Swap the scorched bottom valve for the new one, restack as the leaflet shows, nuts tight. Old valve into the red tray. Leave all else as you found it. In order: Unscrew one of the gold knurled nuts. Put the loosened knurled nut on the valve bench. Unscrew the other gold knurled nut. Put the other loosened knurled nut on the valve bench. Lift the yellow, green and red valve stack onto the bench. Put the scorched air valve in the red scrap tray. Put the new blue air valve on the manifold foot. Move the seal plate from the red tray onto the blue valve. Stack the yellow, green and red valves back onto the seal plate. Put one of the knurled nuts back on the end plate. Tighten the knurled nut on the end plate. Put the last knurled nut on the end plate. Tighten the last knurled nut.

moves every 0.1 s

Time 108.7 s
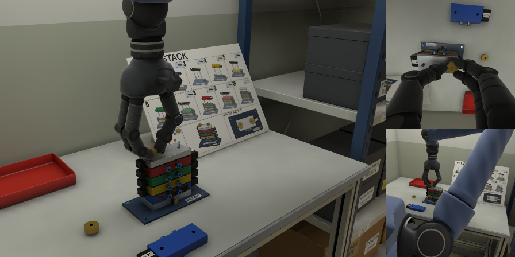C521 R479571414500600500428500431013t500482675i515516677m485517677e586460436

R499497500500451500500
R498497499501451500500e500490488
R498497499501451500500
R498497499501451500500e501489488
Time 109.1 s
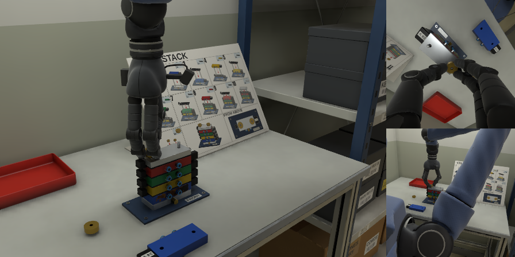C521 R479571414501600500493500400013t500482675i515516677m485517677e586456431

R498497499500451500500
R498497498500452500500e501490487
R498497498500451501500
R499497498501451501500e501489486
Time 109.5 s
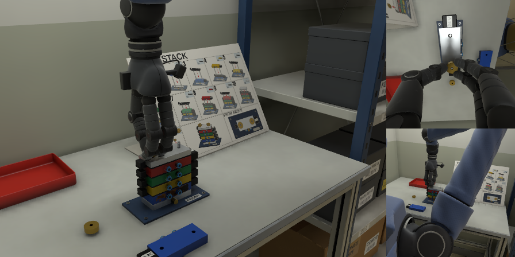C521 R478571414500600499561499421013t500482675i515516677m485517678e587452426

R499497498501451501500
R499497497501451500500e499489485
R499497497501451500500
R499497497501451501500e500490484
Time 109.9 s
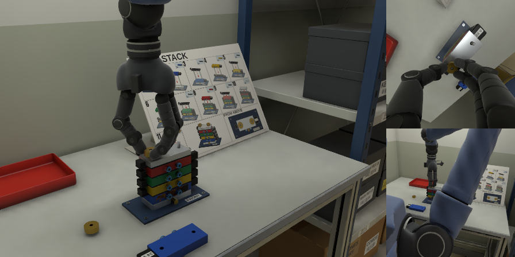C521 R478571413501600500598499482013t500482675i515517677m485517678e586447419

R500497497500452501500
R500497497500452500500e500491485
R500497497500451500500
R500497497500451501500e500490483
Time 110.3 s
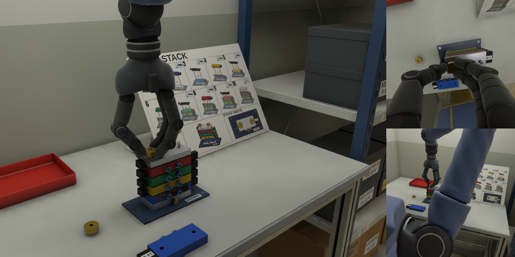C521 R478571413501600500586499552013t500482675i515517677m485517678e586443412

R501497498500451501500
R501497498500451501500
R501497498500451500500
R501497498500451500500
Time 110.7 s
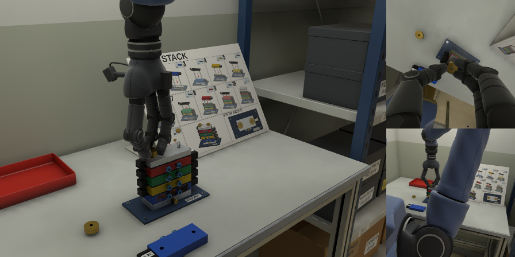C521 R479571413501600500529500596013t500482675i515516677m485517678e585439404

R501497498500451501500e500496492
R501497499500453501500e503501501
R501497499500460500500e503506513
R501497499500469500500e503509520
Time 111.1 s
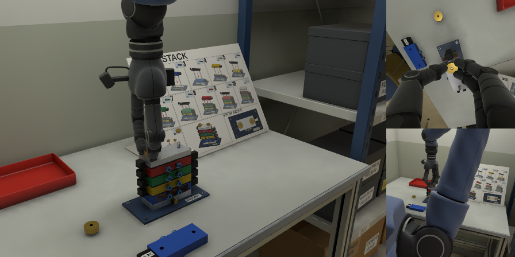C521 R479571413500600500466500594013t500482675i515516677m485517678e586438403

R500497499500483500500
R500497499500494500500
hold
hold
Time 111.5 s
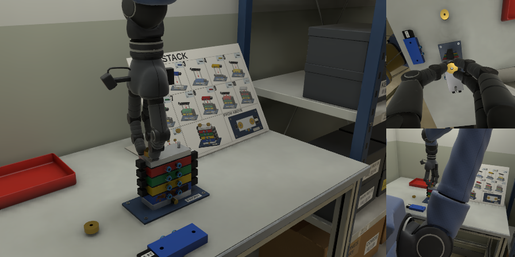C521 R479571413500600500457500590013t500482675i515516677m485517678e586439406

Rt500524489i500482493m500480492e500505510
R500497499500501500500t500508497i500494498m500493498e501508514
R500497499500504500500t500499500i500501500m500501500e501508515
R500496498500508500500t500498500i500502500m500502500e500510517
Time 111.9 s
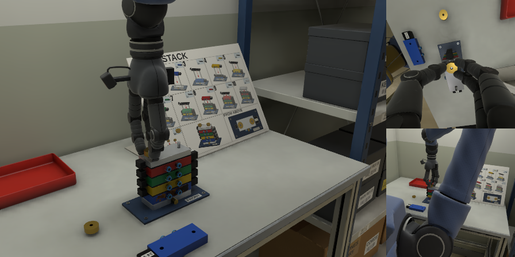C521 R479571413500600500461500592017t500479676i515518678m485518678e587441410

R499496498500517500500t500498500i500503500m500503500e500518531
R499497498500528500500t500497499i500504499m500503499e499530546
R499498499500538500500t500495500i500505500m500505499e496536550
R500500499500544499500t500497500m500505499
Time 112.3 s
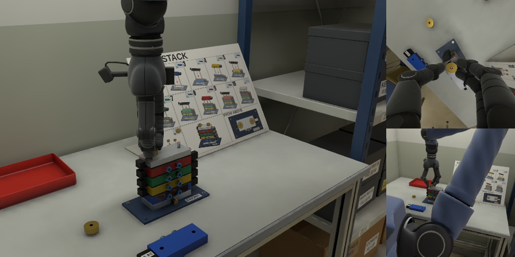C521 R479570413500600500505500600025t500475676i515522677m485523678e587452426

R499499498500548499500t500498501i500503501m500503500
R498498497500549500500
R499499498500549500500e497512513
R500500500500550500500
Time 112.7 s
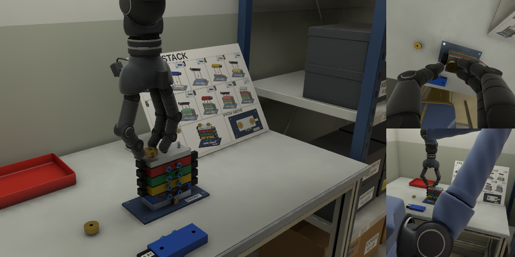C521 R478570413500600500570500571029t500474677i515524678m485526678e586458433

R499499500500550500500e497510511
R499499500500549500500
R500499499500548500500
R500499499500547500500e498506507
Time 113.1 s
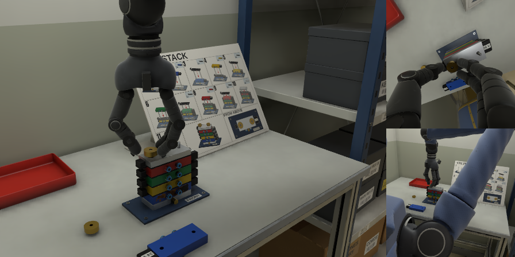C521 R478570413500600500600500506029t500474677i515524678m485526678e585462438

R500499500500546500500e499502502
R500498499500548500500
R501499500500549500500e499509509
R501499501499550500500
